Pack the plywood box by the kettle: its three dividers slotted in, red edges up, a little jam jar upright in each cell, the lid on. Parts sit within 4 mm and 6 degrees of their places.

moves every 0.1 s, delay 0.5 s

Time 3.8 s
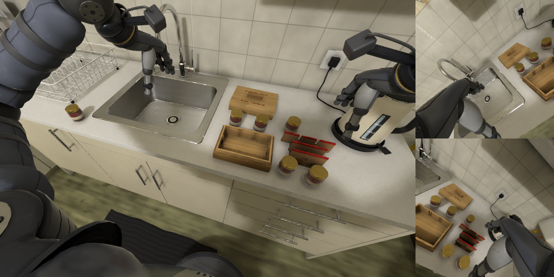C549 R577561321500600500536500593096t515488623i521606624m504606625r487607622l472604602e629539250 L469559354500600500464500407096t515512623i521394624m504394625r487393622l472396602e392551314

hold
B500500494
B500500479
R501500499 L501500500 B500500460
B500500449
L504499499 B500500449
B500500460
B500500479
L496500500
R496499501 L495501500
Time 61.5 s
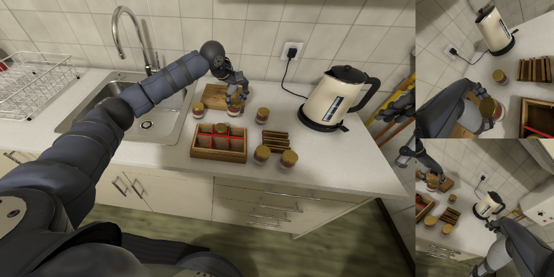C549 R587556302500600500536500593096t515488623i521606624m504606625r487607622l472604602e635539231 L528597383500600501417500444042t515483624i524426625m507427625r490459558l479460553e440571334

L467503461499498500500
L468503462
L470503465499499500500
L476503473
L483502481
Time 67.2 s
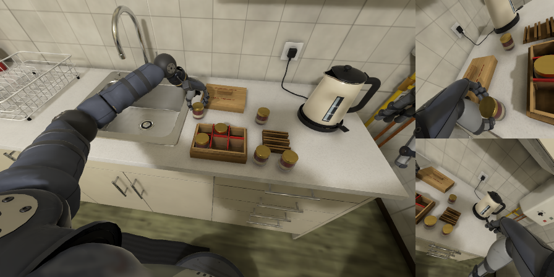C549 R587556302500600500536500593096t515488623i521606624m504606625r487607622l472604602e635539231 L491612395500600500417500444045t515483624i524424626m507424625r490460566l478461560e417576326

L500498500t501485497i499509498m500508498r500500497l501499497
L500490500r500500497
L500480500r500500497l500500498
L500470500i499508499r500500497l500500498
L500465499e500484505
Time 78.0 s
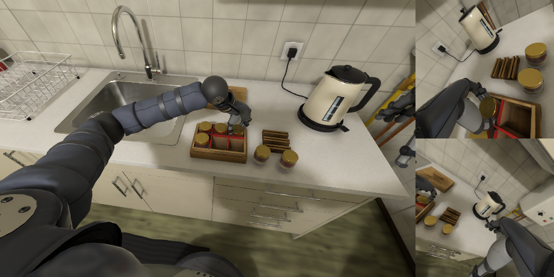C549 R587556302500600500536500593096t515488623i521606624m504606625r487607622l472604602e635539231 L529610359499600500420499440043t515484625i524425626m506426626r490457556l478458551e432580329

L529499465500491500500i500497500r500501506
L530505464500491500500l500500502
L527504467500492500500r499501504l500500502
L520503474500494500500
L514503482500495500500r500500502
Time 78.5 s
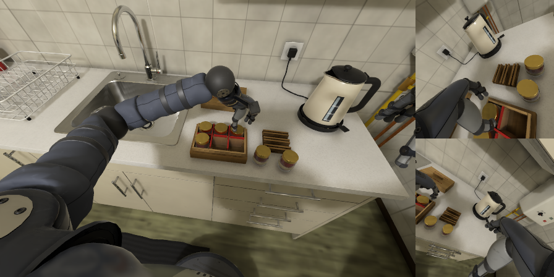C549 R587556302500600500536500593096t515488623i521606624m504606625r487607622l472604602e636539231 L532601354500600500422500437054t515488625i524419626m506420626r490458558l478459552e437577332

L507502491l500500502
hold
L500500500
hold
L500501500l501500500
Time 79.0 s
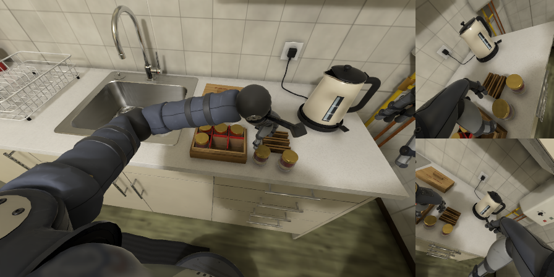C549 R587556302500600500536500593096t515488623i521606624m504606625r487607622l472604602e635539231 L546601337500600500433500426059t515490625i524416626m506417626r490460565l478461557e453579332

L500507500
L499514500
L499517500
L499516500501500500500t500496500i500503500m500504500
L499514500i500504500m500505500
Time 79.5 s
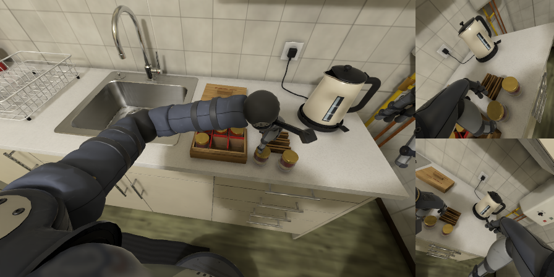C549 R587556302500600500536500593096t515488623i521606624m504606625r487607622l472604602e635539231 L548602335500600500434500425059t515490625i524416626m506417626r490460566l478461559e456579331

L499512500t500496500m500505500
L500507500t500496500i500505500m500506500
Lt500496500i500505500m500506500
L500500500t500496500i500506500m500506500
Lt500496500i500506500m500501500
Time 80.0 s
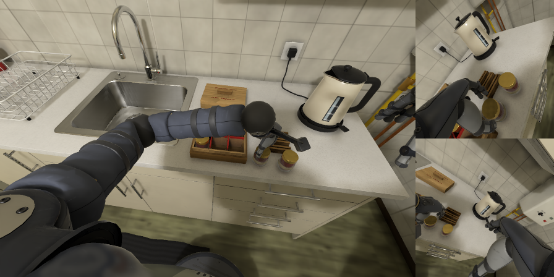C549 R587556302500600500536500593096t515488623i521606624m504606625r487607622l472604602e635539231 L548609335500600500434500425056t515489625i524417626m506419626r490460566l479461559e455583330

Lt500501500i500506500
Lt500497499i499502499m500503499
Lt501490499i499504499m500506499r500500498l500500499
Lt501484498i499506499m500508498r500500497l500500497
L500498500t501484498i499507499
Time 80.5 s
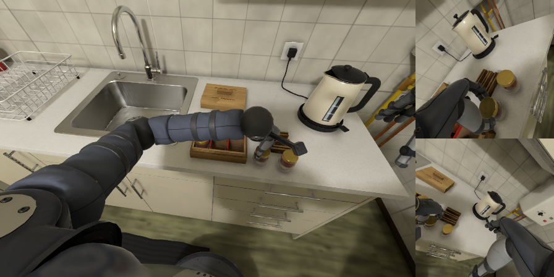C549 R587556302500600500536500593096t515488623i521606624m504606625r487607622l472604602e635539231 L548612335500600501434500425044t515484625i524425626m506426626r490460566l479461559e454584329

L500489500t501484497i499509498m500508497r500500497l501500497
L500478500r500500497
L500469500r500500497l500499498e505483507
L499464500i499508499m500508498r500500497l500500498e506480508
L496463501e504481507
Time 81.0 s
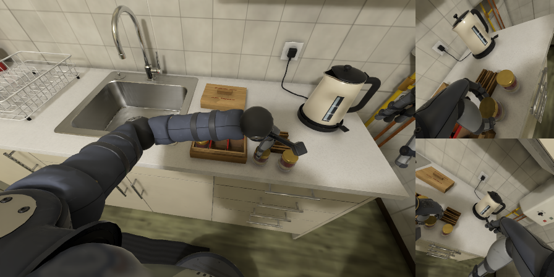C549 R587556302500600500536500593096t515488623i521606624m504606625r487607622l472604602e635539231 L548612335500600500434500425042t515483625i524426626m506427626r490460564l479461557e454585329

L490466502500502500500r500499497l500499498e496484506
L477476506500504500500e479489505
L463488511500506500500e461495502
L454497514499508500500r499499499l500499499
L451502515499508500500
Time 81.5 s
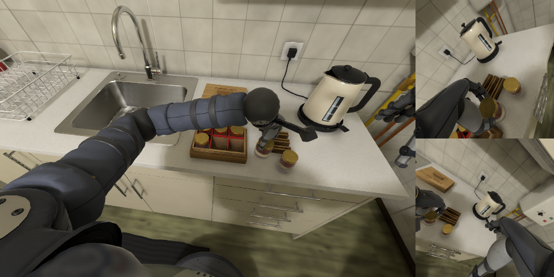C549 R587556302500600500536500593096t515488623i521606624m504606625r487607622l472604602e635539231 L547598335500600501434500425042t515484624i524427626m506427625r491460560l479460554e456578332

L452504514500508500500
L456503513500508500500r500499499l500500499
L465502510500506500500
L476501507500504500500
L488501503
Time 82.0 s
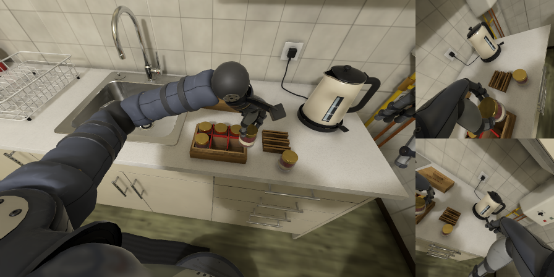C549 R587556302500600500536500593096t515488623i521606624m504606625r487607622l472604602e635539230 L531590340500600500427500432042t515483624i524427626m506427625r490459557l478459552e442574333

hold
L500499500
hold
L500500500
L500507500
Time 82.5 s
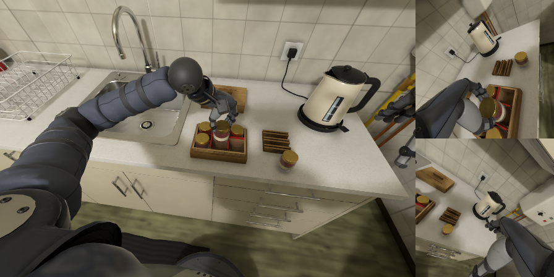C549 R587556302500600500536500593096t515488623i521606624m504606625r487607622l472604602e636539231 L512592346500600501420501440042t515483624i524427626m506427625r490458556l478458551e419574327

L500514501499500501500
L500516501
L501516500
L500520500
L499523499
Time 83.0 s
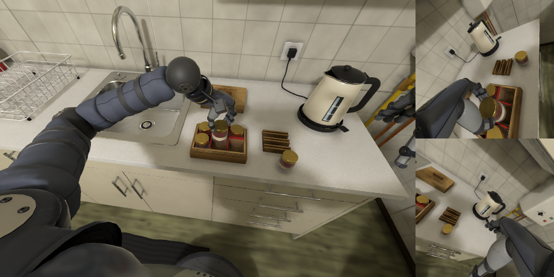C549 R587556302500600500536500593096t515488623i521606624m504606625r487607622l472604602e635539231 L512592346500600501420501440041t515483624i524427626m506427625r490458556l478458551e417574327

L499521500
L500517500
L500513500
L500510499
L500506499
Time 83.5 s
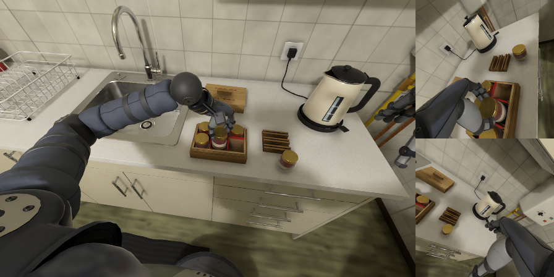C549 R587556302500600500536500593096t515488623i521606624m504606625r487607622l472604602e635539231 L512603346499600500420499440041t515483624i524427626m506427625r490458556l478458551e416578325

hold
hold
hold
Lt500492499i500504499m500504499
L500500500t500499500i500500501m500501500
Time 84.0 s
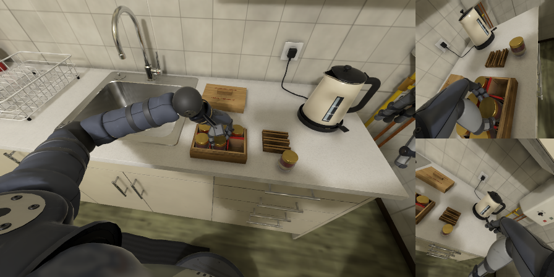C549 R587556302500600500536500593096t515488623i521606624m504606625r487607622l472604602e635539231 L512610346500600500420499440041t515484624i524427626m506427625r490458556l478458551e415582322

L500499500t500501500i500498500m500498500
L500497500t500502500i500497500m500497500
L501488500t500503500i500496500m500496500
L504477499t501500500i500499500m500500499e505487509
L518474495500501500500t500506500i500491500m500492500r500501502l500501502e519489514
L533477491t500504500i500492499r500501504l500501503
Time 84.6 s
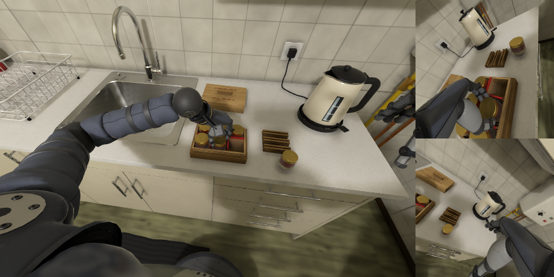C549 R587556302500600500536500593096t515488623i521606624m504606625r487607622l472604602e635539231 L512610346500600500420500440044t515485624i524426626m506427626r490458556l478458551e415582322

L545488487500501500500t500503500i500494499r500503505l501502506
L551498486500501500500r500501506l500500504
L552503485500501500500l500500502
L551503485r500499503l500500502
L551503485501502499500r500500502
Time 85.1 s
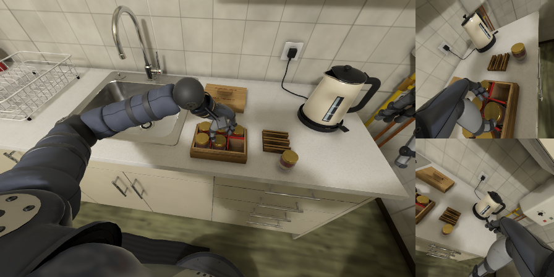C549 R587556302500600500536500593096t515488623i521606624m504606625r487607622l472604602e636539231 L515603346500600500420500440051t515488624i524422626m506423625r490458556l478459551e419578326

L552503485r500500502
L550503485500501500500l501500501
L547502486500501500500e544495496
L537502489l500500501
L525501492l500501501
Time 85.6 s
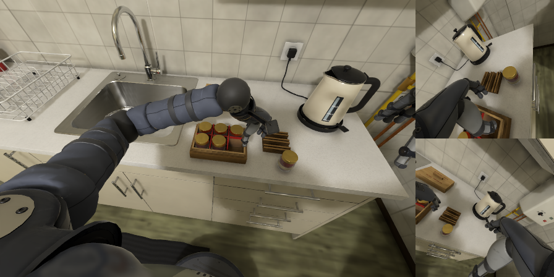C549 R587557302500600500536500593096t515488623i521606624m504606625r487607622l472604602e635539231 L544601337499600499419499442060t515491624i524416625m506416626r490460564l478460557e451581331

L512501496
L503500499
hold
hold
hold
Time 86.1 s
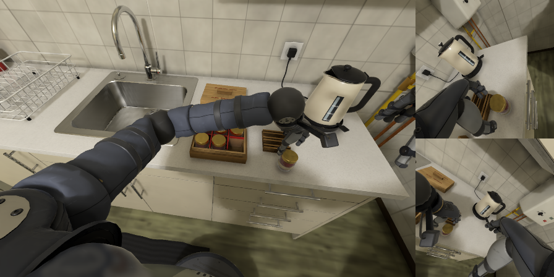C549 R587556302500600500536500593096t515488623i521606624m504606625r487607622l472604602e635539231 L566602331499600500417499444060t515491624i524416625m506416626r490460566l479460559e470578329

hold
L500507500
L500514500
L500517501
L500516501500501499500t500496500i500505500m500504500
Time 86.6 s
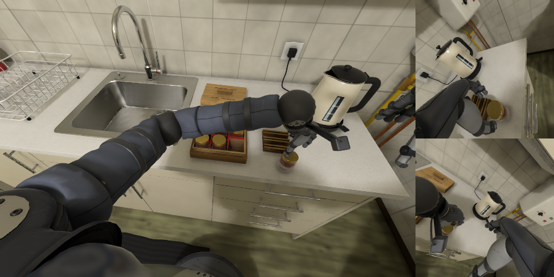C549 R587556302500600500536500593096t515488623i521606624m504606625r487607622l472604602e635539231 L569602330500600500417499444060t515491624i524416625m506416626r490460566l479461559e473578329

L499515500t500495500m500505500
L499512499t500495500i500506500m500505500
L500507499t500496500i500505500m500506500
Lt500496500i500505500m500505500
Lt500496500i500505500m500506500
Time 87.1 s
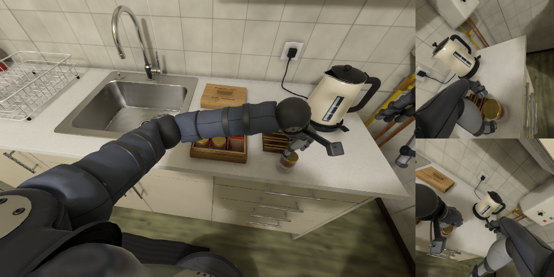C549 R587556302500600500536500593096t515488623i521606624m504606625r487607622l472604602e635539231 L569607330500600500417500444060t515491624i524416625m506416626r490460566l479461559e472581328

Lt500496500i500505500m500502500
Lt500498499i499500500m500502499
Lt500491499i499502500m500504499r500500498l500500499
Lt501486498i499505499m500506498r500500497l501500497
Lt501485498i499506499m500507498
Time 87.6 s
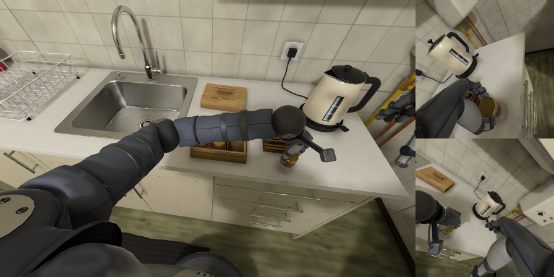C549 R587556302500600500536500593096t515488623i521606624m504606625r487607622l472604602e635539231 L569612330500600500417500445045t515484625i524424625m506425626r490460566l479461559e471584327

L500498500t501485498i499508499m500509498r500500497l501499497
L500489500r500500497
L500478500l500499498
L500470500r500500497l500500498
L499466500
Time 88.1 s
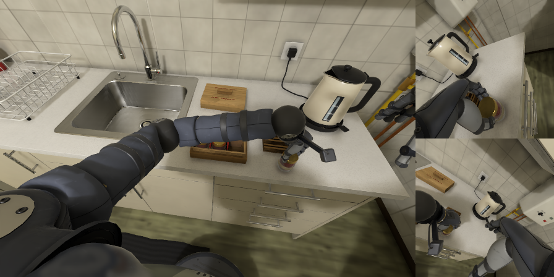C549 R587556302500600500536500593096t515488623i521606624m504606625r487607622l472604602e635539231 L569612330500600500417500445042t515483624i524426625m506426625r490460564l479461557e471584327

L497465501r500499497l500499498e504479507
L492467502
L481474506500499500500
L469484510r499499498l500499498
L459494514500499500500
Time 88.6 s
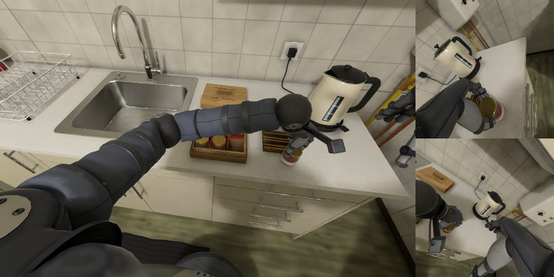C549 R587556302500600500536500593096t515488623i521606624m504606625r487607622l472604602e635539231 L569603330500600500417500444041t515483625i524426625m506427626r490460560l479460554e472580328

L453501515500498500500
L452503515
L453503515500499501500
L455502515500499501500
L459502513
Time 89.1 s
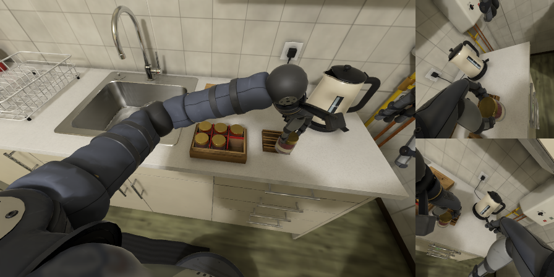C549 R587556302500600500536500593096t515488623i521606624m504606625r487607622l472604602e635539231 L559590333501600500417500444041t515483625i524426625m506427626r490458557l478458551e468574332

L468502510500499500500e466498496
L477501507
L488500504
hold
L501499500500499501500t500484497i500507499r500499500
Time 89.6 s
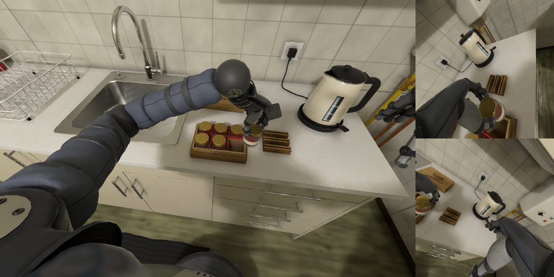C549 R587556302500600500536500593096t515488623i521606624m504606625r487607622l472604602e635539231 L535591341500600500419500442041t515483625i524426625m506427626r490458556l478458551e444577332

hold
L500499499500500500500
L500501499
L499507500
L500513500499500500500
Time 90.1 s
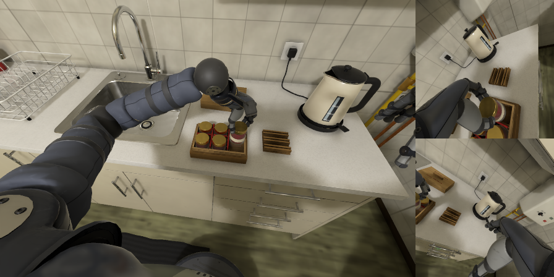C549 R587556302500600500536500593096t515488623i521606624m504606625r487607622l472604602e635539231 L526592344500600500419500441041t515483625i524426625m506427626r490458556l478458551e433576331

L500516499
L500517499
L500519500
L499522500
L499521500
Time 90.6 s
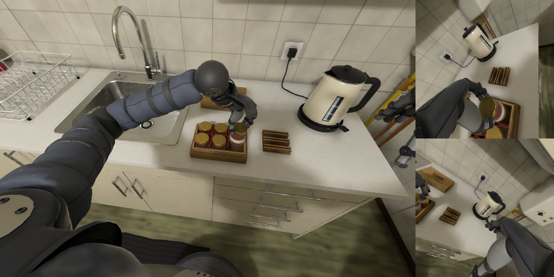C549 R587556302500600500536500593096t515488623i521606624m504606625r487607622l472604602e635539231 L526594344500600500420500441041t515483625i524426626m506427626r490457556l478458551e433577331

L500518499
L500514500
L500510500
L500505500
hold
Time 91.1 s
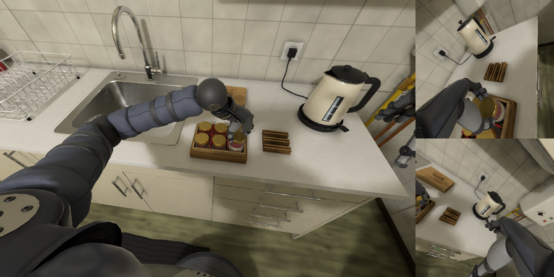C549 R587556302500600500536500593096t515488623i521606624m504606625r487607622l472604602e635539231 L526605344500600499420499441041t515483625i524426626m506427626r490457556l478458551e431582328

Lt502485498
hold
Lt501488498i499505499m500506498
Lt500496500i500502500m500502500
Lt500501500i500499500m500499500
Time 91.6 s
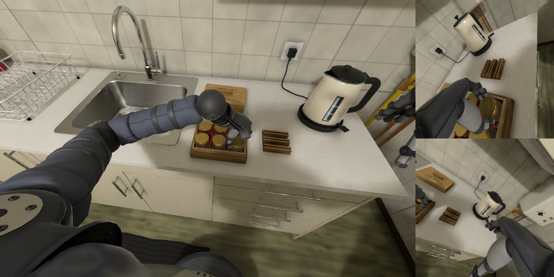C549 R587556302500600500536500593096t515488623i521606624m504606625r487607622l472604602e635539231 L527611344500600499420500441041t515483625i524426626m506427626r490457556l478458551e429585326

L500499500t500502500i500498500m500498500
L500497500t500503500i500496500m500496500
L500488500t500503500i500495500m500495500
L499478503500499499500t500494500i499505500m500505500r500502510l501503509
L499474516500495499500i499506500m500506500
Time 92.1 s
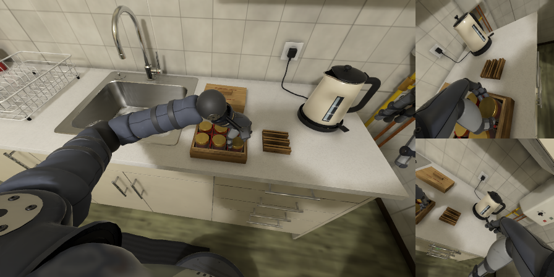C549 R587556302500600500536500593096t515488623i521606624m504606625r487607622l472604602e635539231 L527610344500600499420500441043t515484625i524426626m506426626r490457556l478458551e429585326

L498476531500492500500i500506500
L497486543500489500500m500502499
L497497549500487500500t500493498i500504499m500504498r500500499l500499500
L497502551500486500500t500497500i500501500m500501500r500500501
L496502552501486500500t500496500i499502500m500502500r500501500e511491506
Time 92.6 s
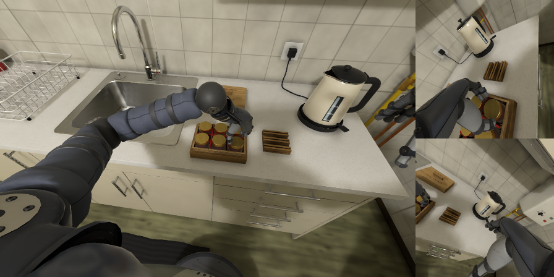C549 R587556302500600500536500593096t515488623i521606624m504606625r487607622l472604602e635539231 L526604345501600499420500439044t515484625i524425626m506426626r490459561l479461555e430583327

L496502552501486500500t500501500i500499500m500499500r500500501
L496502552501486500500t500501500m500499500
L496502552501486500500
L497502552501486500500l500501500
L497503552501486500500
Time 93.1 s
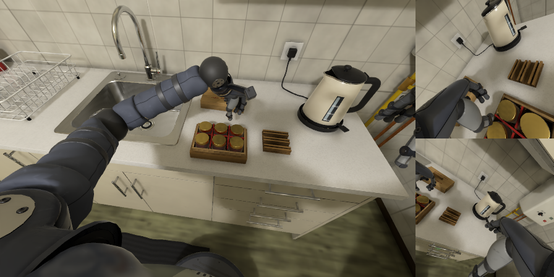C549 R587556302500600500536500593096t515488623i521606624m504606625r487607622l472604602e635539231 L525600369501600499436499423031t515476624i524430625m506430625r490460566l479461559e435578331

L497502552501486500500
L497502550501487500500
L497502547501488500500
L498501537501490500500
L499500525501493501500
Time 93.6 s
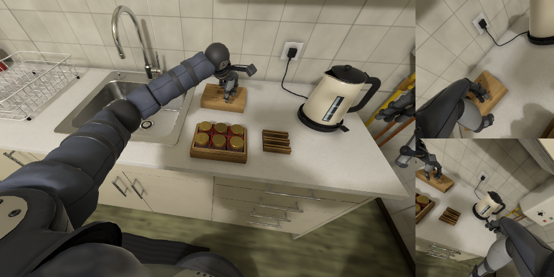C549 R587556302500600500536500593096t515488623i521606624m504606625r487607622l472604602e635539231 L523601397501600499458499409033t515477624i524430625m506430625r490460566l478461559e445573334

L499500513502496501500
hold
hold
hold
L500509500
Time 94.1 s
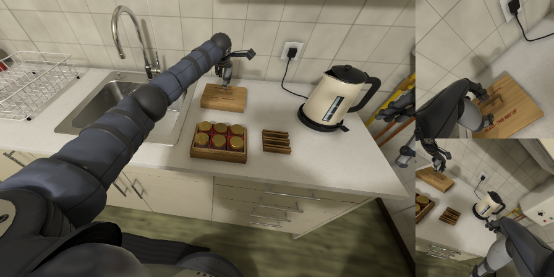C549 R587556302500600500536500593096t515488623i521606624m504606625r487607622l472604602e635539231 L522602420501600498478499403033t515477624i524430625m506430625r490460566l478461559e464564335

L500517500
L500521500
L500519501t500496500i500504500m500504500
L500517500t500495500
L500514500t500495500i500504500m500505500
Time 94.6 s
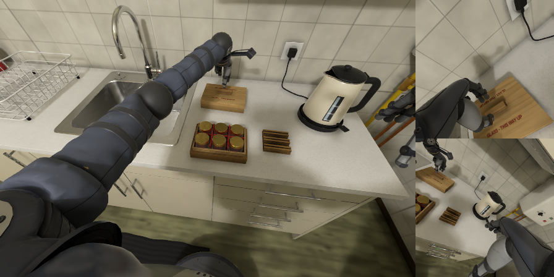C549 R587556302500600500536500593096t515488623i521606624m504606625r487607622l472604602e636539231 L521602423500600500480500402033t515477624i524430625m506430625r490460566l478461559e468561335

L500509500t500496500i500504500m500505500
Lt500496500i500504500m500505500
Lt500496500i500505500m500505500
Lt500496500i500505500m500505500
Lt500495500i500505500m500505500
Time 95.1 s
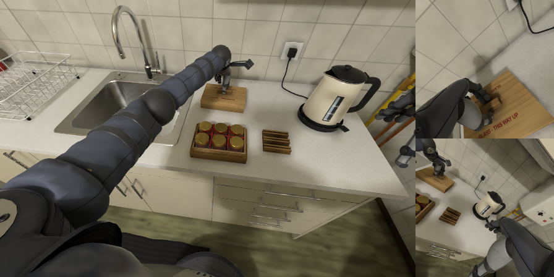C549 R587556302500600500536500593096t515488623i521606624m504606625r487607622l472604602e635539231 L521612423500600500480500402025t515473624i524433625m506433625r490460566l478461559e469565334

Lt500495500i500503500m500499500
Lt500494498i499503499m500503498
Lt502482494i498508497m499509496r500500497l501499498
Lt503472488i497514494m499515493
Lt503471487i497515494m499515493r500500497l501499497
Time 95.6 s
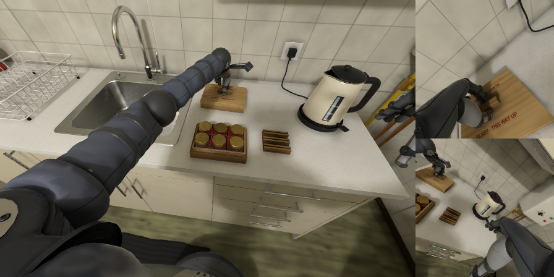C549 R587556302500600500536500593096t515488623i521606624m504606625r487607622l472604602e635539231 L521614423500600500480500402014t515469625i524439626m506440626r490460566l478461559e470566333

L499494500t504470487i498515494m499515493r500500497
L499483500r500500497l500500498
L500471500r500500497l500500498
L500464500r500500497l500500498
L500462497e495482504
L499462494t503470487r500499497l500499498e490484504
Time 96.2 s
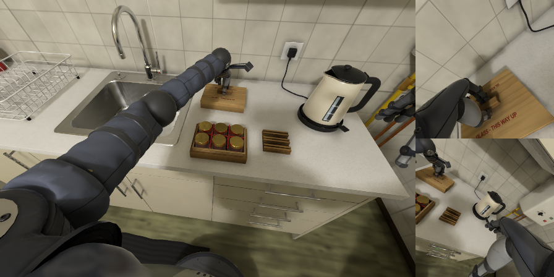C549 R587556302500600500536500593096t515488623i521606624m504606625r487607622l472604602e635539231 L521614423500600500480500402010t515466624i523441625m506441625r490460563l479460556e469566334

L496470485500499500500
L492482472
L489491461499498500500r500499499l500499499
L487498453499497500500
L487502449
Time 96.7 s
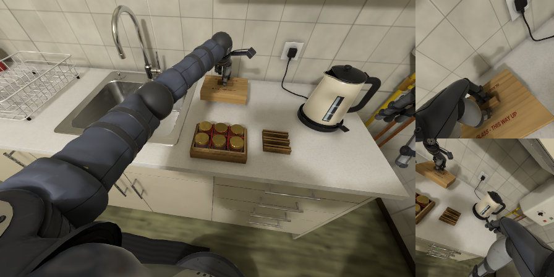C549 R587556302500600500536500593096t515488623i521606624m504606625r487607622l472604602e635539231 L521600423500600500480500402010t515466624i524441625m505441625r490460559l479460554e467561335

L487503447499498500500r500499499l500500499e463516494
L487502448
L487503448499499500500
L487503449
L487502450
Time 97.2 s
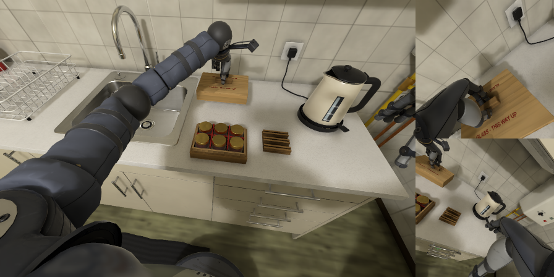C549 R587556302500600500536500593096t515488623i521606624m504606625r487607622l472604602e636539230 L517591407500600500483501401010t515466624i524441625m505441625r490458557l478458552e451566336

L489501456
L492501467e489502496
L495500479
L498500491
hold
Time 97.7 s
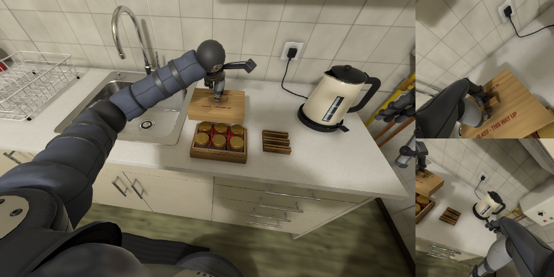C549 R587556302500600500536500593096t515488623i521606624m504606625r487607622l472604602e635539231 L510593379500600501485501401010t515466624i524441625m505441625r490457556l478458551e434574332

hold
hold
L505500492
L510500483
L513501478i496516494m501515493
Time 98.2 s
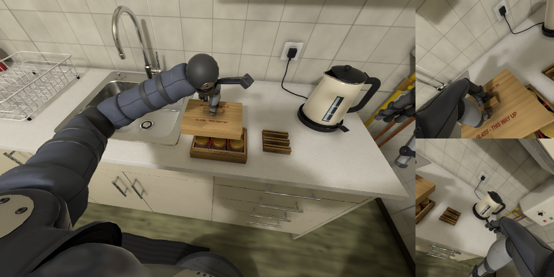C549 R587556302500600500536500593096t515488623i521606624m504606625r487607622l472604602e635539231 L506593364500600500485500401010t515466624i524441625m505441625r490457556l478458551e428576330

L514502479
L511508484
L506514489
L502516495
L500514499
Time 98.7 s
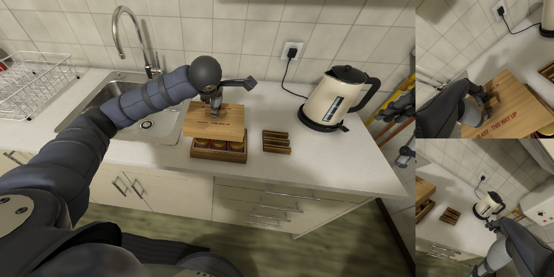C549 R587556302500600500536500593096t515488623i521606624m504606625r487607622l472604602e636539231 L508593361500600500485500401010t515466624i524441625m505441625r490457556l478458551e430576330

L500512500
L500510500
L500509499
L500508500
L500505500
